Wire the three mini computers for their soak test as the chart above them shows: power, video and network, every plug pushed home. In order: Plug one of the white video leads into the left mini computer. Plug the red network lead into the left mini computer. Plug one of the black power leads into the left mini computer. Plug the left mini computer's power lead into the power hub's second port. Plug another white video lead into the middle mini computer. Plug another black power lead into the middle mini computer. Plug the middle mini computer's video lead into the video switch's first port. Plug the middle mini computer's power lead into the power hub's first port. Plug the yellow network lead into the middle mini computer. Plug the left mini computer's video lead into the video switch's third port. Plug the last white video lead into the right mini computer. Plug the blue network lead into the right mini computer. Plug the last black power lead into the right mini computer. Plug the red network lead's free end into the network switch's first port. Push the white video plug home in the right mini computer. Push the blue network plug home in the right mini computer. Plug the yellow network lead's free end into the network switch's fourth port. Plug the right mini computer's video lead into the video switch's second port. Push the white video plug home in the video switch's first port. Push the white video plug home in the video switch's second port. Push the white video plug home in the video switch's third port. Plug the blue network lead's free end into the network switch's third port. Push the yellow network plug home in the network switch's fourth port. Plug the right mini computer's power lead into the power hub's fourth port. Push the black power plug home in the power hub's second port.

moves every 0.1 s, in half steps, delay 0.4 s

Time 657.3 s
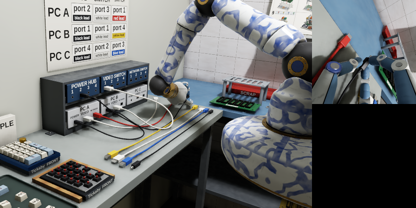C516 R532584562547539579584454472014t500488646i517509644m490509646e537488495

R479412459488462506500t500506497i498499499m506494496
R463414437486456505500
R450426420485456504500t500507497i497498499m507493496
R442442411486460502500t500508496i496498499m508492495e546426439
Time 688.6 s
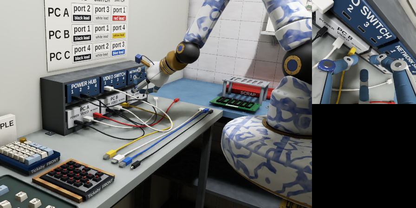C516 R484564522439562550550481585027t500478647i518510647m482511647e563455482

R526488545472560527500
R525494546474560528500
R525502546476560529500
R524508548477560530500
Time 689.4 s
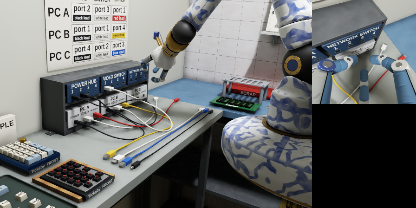C516 R496555539464568564592536514028t500478647i519511646m482511647e567451476

R513540532485558534500
R511546528486558535500
R507552520488558536500
R506556515489556534500
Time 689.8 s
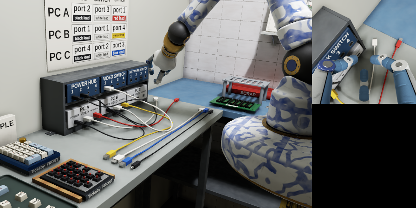C516 R501560549477572565574556464028t500478647i519511646m482511647e565456485

R504550505493546530500
R502538501495536524500
R501520498498520513500
hold
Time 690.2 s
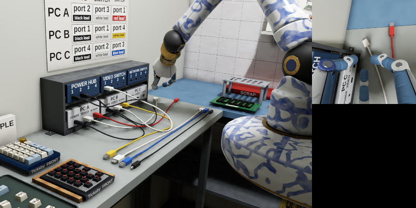C516 R503569554485574565541565436028t500478647i519511646m482511647e562462491

hold
R500500500
R499502504500498500500
R497508520500492500500
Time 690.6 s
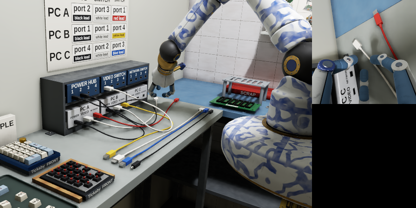C516 R504577555490575565511566426028t500478647i519511646m482511647e559468495

R497512538500484500500
R495516546500480500500
R494516548500478500500
R495516549500478500500
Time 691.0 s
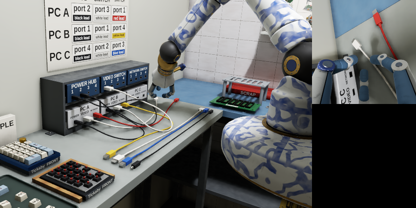C516 R503578556489575565513566426028t500478647i519511646m482511647e559469496

R495518546499480502500
R497518530499486502500
R498520513
R500516503
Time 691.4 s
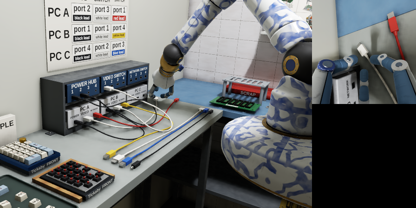C516 R502581566480575562524566429028t500478647i519511646m482511647e561473501

R503512500
R510504500
R516500502
R519500502
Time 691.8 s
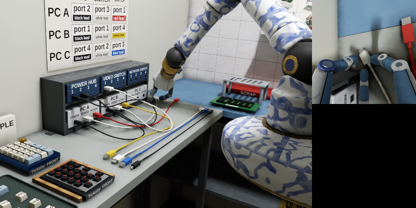C516 R501585570476576561528565430028t500478647i519511646m482511647e562476504

R520500500
R520500500
R519500502
R519500502
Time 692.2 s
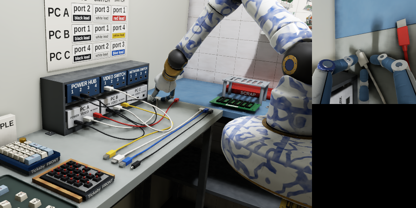C516 R504586571475576561528566430028t500478647i519511646m481511647e564476506

R522500501
R522498501
R519498502
R512500501
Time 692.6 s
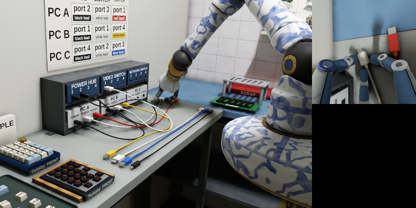C516 R508586571475576561528566430028t500478647i519511646m481511647e567475506

R504500501498502499500
R503498502489504494500
R501494506480506490500
R495486506477508490500e468490479
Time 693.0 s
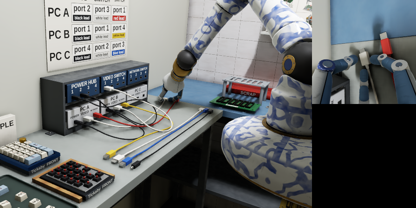C516 R512586571475576561528566430028t500478647i519511646m481511647e569475506

R488484509472510491500e514512515
R491490508461514488500e547542551
R491494508452514487500
R490494507450514487500
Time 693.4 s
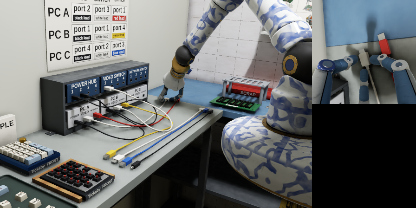C516 R512585572481582554529558424028t500478647i519511646m481511647e565473503

R488498509448514489500
R487502510450514490500
R491504508460510493500
R495502504478506496500
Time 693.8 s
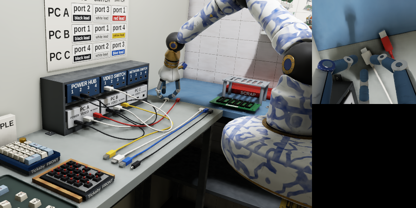C516 R510583573494596527523528407028t500478647i519511646m482511647e570484513

R500500500494502498500
hold
hold
R504500501501514498500
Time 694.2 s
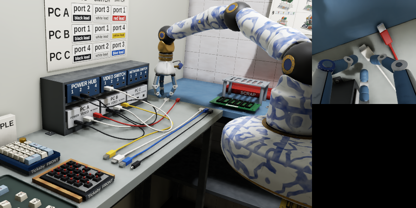C516 R509584574499600501517501402028t500478647i519511646m482511647e565499518

R510500500500530500500
R511500498500536500500
R511500498500536500500
R511500498500538500500
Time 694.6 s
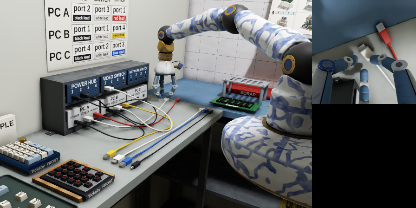C516 R509584574500600500513500401028t500478647i519511646m482511647e564501518

R512500497500534500500
R508498499500522500500
R503498500
hold
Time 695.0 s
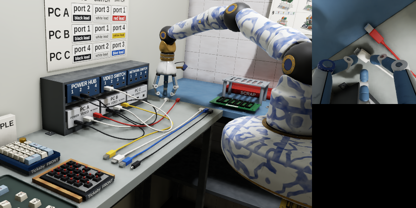C516 R511584574500600500487500401028t500478647i519511646m482511647e565498518

hold
R500504503
R501510506
R501514506500502500500
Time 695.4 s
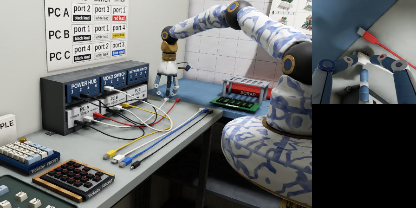C516 R512584574500600500477500403028t500478647i519511646m482511647e566497517

R502514501
R500514500
R500512500
R500510500
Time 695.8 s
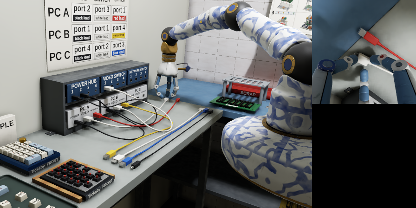C516 R512585574500600500477500403028t500478647i519511646m482511647e566498518

R500508497
R500508497
hold
Ri498499500m503498500
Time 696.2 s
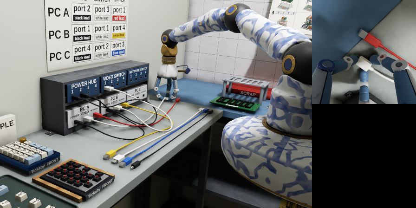C516 R512587575500600500476500403028t500478646i519511646m482511647e566500518

Ri496498500m504497500
Rm505497500
Ri496498500m501499500
Rt500503499i497498498m504498498
hold
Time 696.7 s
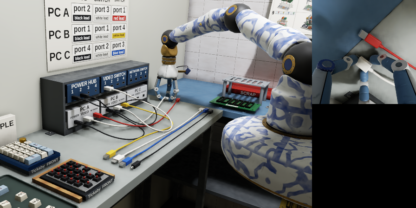C516 R513587575500600501476500403026t500478646i518510646m483510647e566500518

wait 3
R500500497516500495500
R498498496532498491500
R499496494540498490500t500502500m502498499
R499496494542500491500i497499499
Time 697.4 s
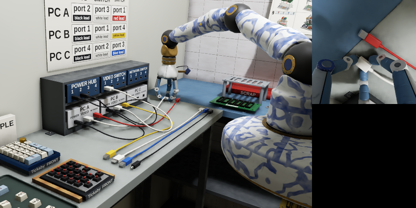C516 R512587575500600500476500403024t500478646i517510646m484509647e566500518

R499496494543500490500
R498496493543500490500
R498498493541500489500
R498498493541500489500
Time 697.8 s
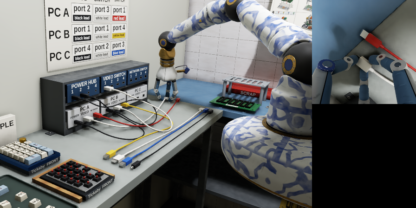C516 R512587575505597522477523405024t500479646i517509646m484509646e564491514

R498498493544500488500
R498498493544500488500
R498498493543500490500
R496500495543500490500
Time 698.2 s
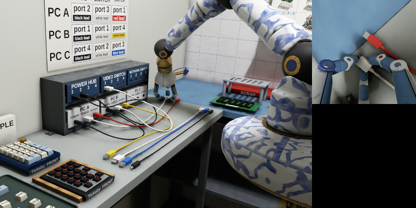C516 R512587574512586550480551416024t500479646i517509646m484509646e555481504

R496500495544500488500
R495500494543500490500
R495500496528500493500
R498500499
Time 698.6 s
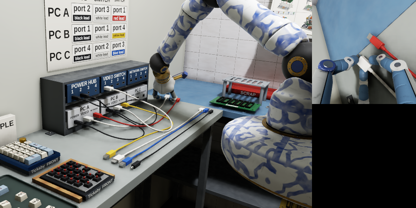C516 R512586573517567572484574435023t500480646i517509646m484508646e541481494

hold
hold
hold
hold
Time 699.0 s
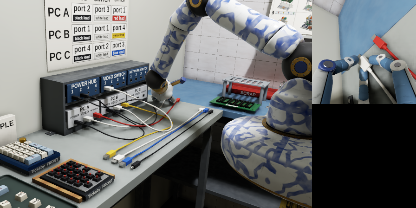C516 R512586573521547586489588454023t500480646i517509646m484508646e530488487

R500498500t500504498i492496497m509496496
Rt500511495i484491492m517491491
R500496500t500517491i476487485m525487484
R500494500
R500492500t500509495i476491485
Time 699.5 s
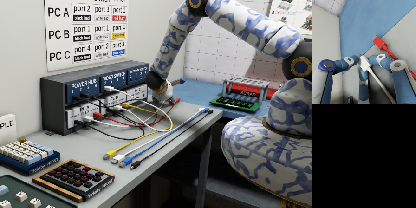C516 R512586573521547586489588454023t500480646i517509646m484508646e530488487

R500492500t500507496m524492485
R500490500t500507497i476492485
R501490498
R501492498
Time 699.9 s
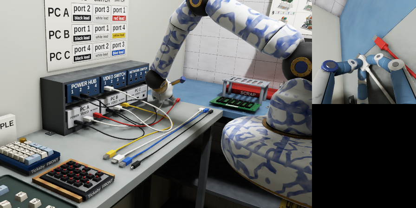C516 R512585573521547586489588454012t500489641i516504645m486503645e530488487

Rt500506497i475493486m525493485
Ri475493485
hold
R501494498500498500500m525493484
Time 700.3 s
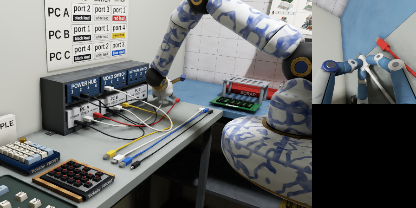C516 R512583573521547586489588454012t500489642i516504645m486503645e531486487

R509466492500488500500i475493485
R517434478497476500500
R517410455494464501500i475494485m526494484
R508406433494456501500
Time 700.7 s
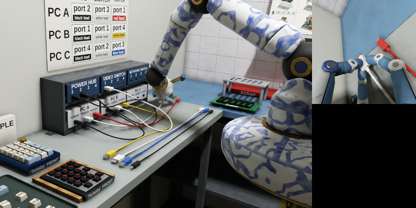C516 R512583573520547586489588454012t500489642i516505645m486504645e531486487

R491418413494450498500i474494485
R476434399494450498500
R462454394494450498500
R452470391494450498500
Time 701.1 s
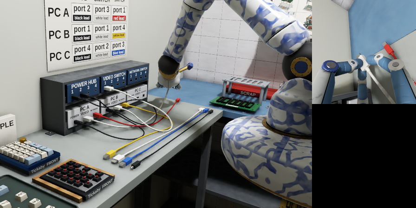C516 R514569566503549587498587451012t500489642i516505645m486504645e539472481

R442486394494452498500t500505498m527494484
R434496398492452497500
R425506403494450495500m527494483
R422514411494446495500i473494484
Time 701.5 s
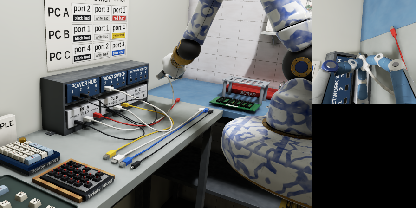C516 R508556545473552581518585451012t500489642i515505645m486504645e554454470

R417522430495446496500e502510537
R417526450495448496500e503522565
R427524477495456496500t500504498i474495485e505528574
R442518497497468498500m527495483e503528565
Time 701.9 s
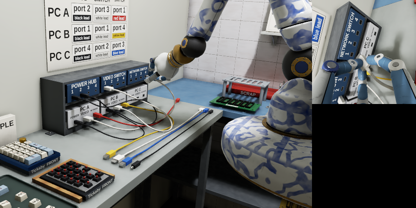C516 R493556523449556565537583457012t500489642i516505645m486504645e559449464

R466510505497482500500
R486504505499492502500
R497500500t500503498
hold
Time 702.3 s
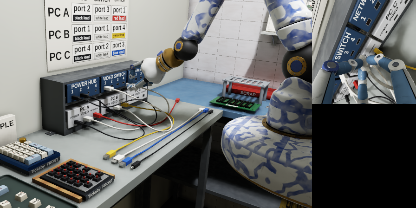C516 R477561514433560544552580470012t500489642i515505645m486504645e559453473

R499500502
R492498504t500503499
R486498505500502500500
R489498502i473495484
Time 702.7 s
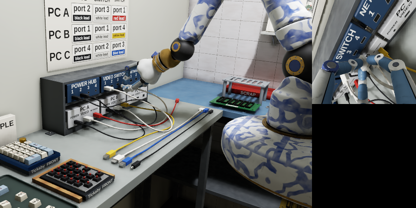C516 R474562514431560540553580472012t500489642i516505645m486504645e559455479

Rt500502499e500502503
Rm527495483
hold
hold
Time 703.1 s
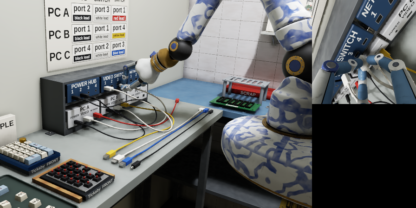C516 R473562515431560541553580472012t500489642i516505645m486504645e559456479

R496500502i473496484
R494500505501500498500e502504507
R494500505m528496483e503504510
R494500505t500501500e503504510
R491500506
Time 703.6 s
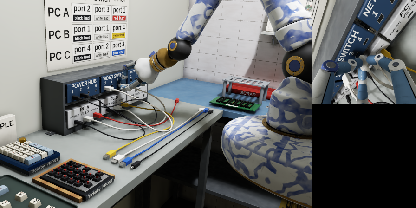C516 R472562515431560541553580472012t500489642i515505645m486504645e558456479

R488500506
R489498504
Rt500499501
hold
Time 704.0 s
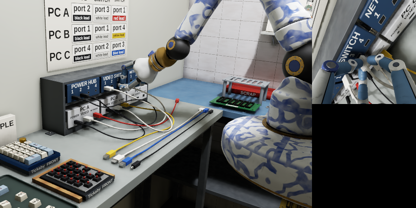C516 R471562516432560541554580472012t500490642i516506645m486505645e559457481

Ri472494484
hold
R492498504
R491496506
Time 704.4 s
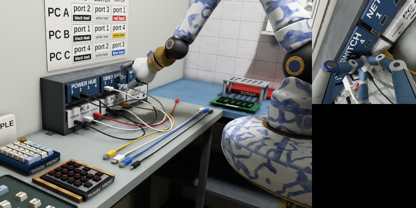C516 R471562516432561541554579472012t500490642i516508645m486506645e559457481

R490494507t500499501
R488494506m528494482
R487496508t500508495i477487486m523488485
hold
hold
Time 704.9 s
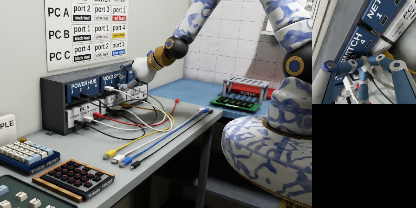C516 R470561516432561541554579472013t500489642i515509645m486507645e559457481

Rt500503498
Ri476489485
hold
Rt500502499i481492490m518492490
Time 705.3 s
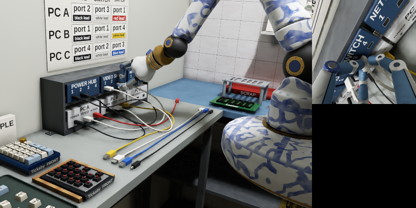C516 R470561517432561541554579472011t500493640i516507645m486506645e558457481

R494498501t500501499i493497497m507497497
R498498499t500499500i501500500m499500500
R501498498t500499500i501500500m499501500
R502500497t500498500i501500500m499501500
R506500495t500497501i501501500m498501500
R509500494t500497500
R513496492
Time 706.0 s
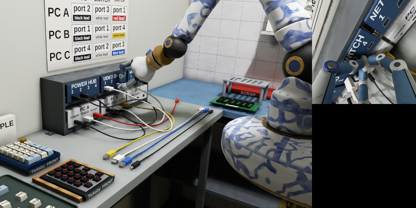C516 R470561516432560541554580472014t500492640i518508646m485506645e559457481

R513494492t500499500i500501499
R509496494
Rt500495503i500501500m498502500
Rt500492504i501502501m497503501
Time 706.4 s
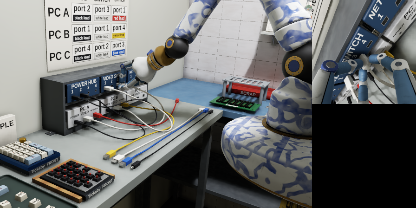C516 R471561516432560541554580472018t500489641i520509646m483507645e560456480

Rt500491504m497504501
R506498499501500498500t500493504i500501501m500502501
R529490494508500493500t500498501i498499499m503500499
R556482489518502483500t500499502i499500501m501500501
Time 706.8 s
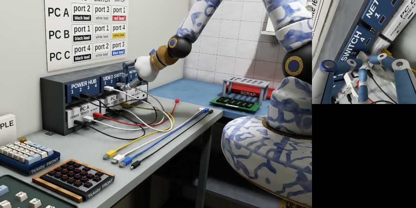C516 R472560515432560541554580472021t500486642i519510645m482508645e561455480

R581478496529504472500t500502499i497499499m503498499
R597480508536506459500t500499501i500501501m499501501
R608484524536506452500
R613488533531508449500
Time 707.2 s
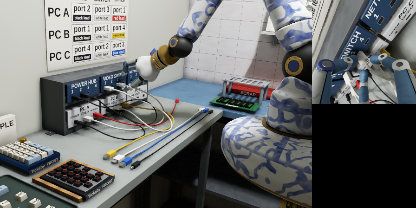C516 R477559514434561543556579475027t500479646i519511646m482511646e562452474

R614496541524508445500m499500500
R613504546519508442500
R611512549513508440500
R608522549506508439500
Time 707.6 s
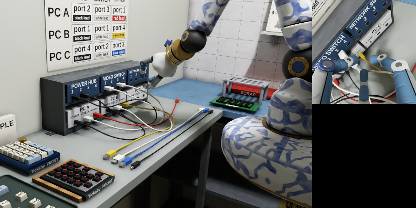C516 R497555517453564560576564491027t500478647i519511646m482511646e566446460

R599534548499508439500
R587546543493506437500
R569560535486506439500
R552568527481508443500
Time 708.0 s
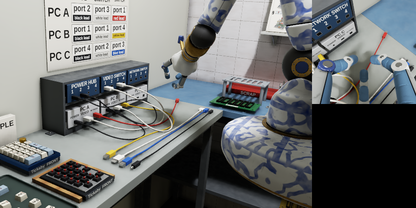C516 R521557527482570570595531493028t500478647i519511647m481511646e567445458

R531566516482506454500
R512556507483504467500
R503534500489502482500
hold
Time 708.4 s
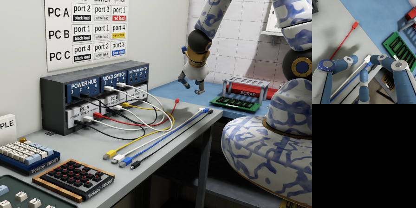C516 R539567535516574565599488489028t500478647i519511647m481511646e556452467

R500500500
hold
R500500503
R498510506
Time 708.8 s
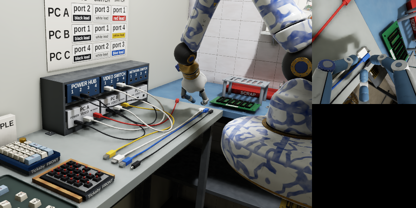C516 R542577536533576557594467489028t500478647i519511647m481511646e549458473

R498520513
R497526518
R498524516
R499522512
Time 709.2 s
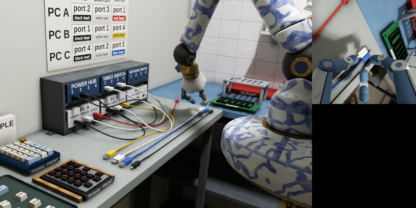C516 R542577536533576557594467489028t500478647i519511647m481511646e549458473

R501522506
R502518501500498500500
R500514500
hold
